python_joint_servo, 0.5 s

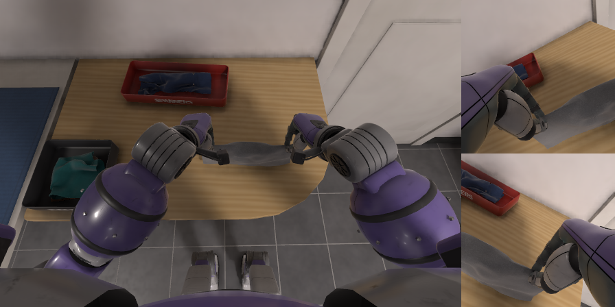R joints -1 30 -17 135 11 -73 38, 330 -142 147, 0 18 -98, 100 -1 0, 0, tips 15 40 124, 17 54 124, 7 45 63, -10 43 55. L joints 8 19 -35 131 -5 -81 44, 330 49 148, 0 -17 -99, -100 0 -1, 0, tips 15 -40 123, 16 -54 124, 7 -45 63, -10 -43 55. Torso joints 517. Base. Head 0 66. Camera 89 0 639, 41 0 -91, 0 -100 0
right.servo_j([-0.015, 0.517, -0.304, 2.348, 0.188, -1.282, 0.661])
right.gripper.move(0.000)
right.move_thumb(0.015, 0.040, 0.124)
right.move_index(0.017, 0.054, 0.124)
right.move_middle(0.007, 0.045, 0.063)
right.move_ring(-0.010, 0.043, 0.055)
left.servo_j([0.133, 0.331, -0.605, 2.290, -0.082, -1.420, 0.760])
left.gripper.move(0.000)
left.move_thumb(0.015, -0.040, 0.123)
left.move_index(0.016, -0.054, 0.124)
left.move_middle(0.007, -0.045, 0.063)
left.move_ring(-0.010, -0.043, 0.055)
torso.move(0.517)
base.move(0.000, 0.000, 0.000)
head.move(-0.001, 1.153)

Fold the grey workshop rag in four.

right.move_thumb(0.017, 0.053, 0.118)
right.move_index(0.018, 0.042, 0.119)
right.move_middle(0.007, 0.045, 0.062)
right.move_ring(-0.010, 0.043, 0.056)
left.move_thumb(0.017, -0.053, 0.118)
left.move_index(0.019, -0.041, 0.119)
head.move(-0.001, 1.150)
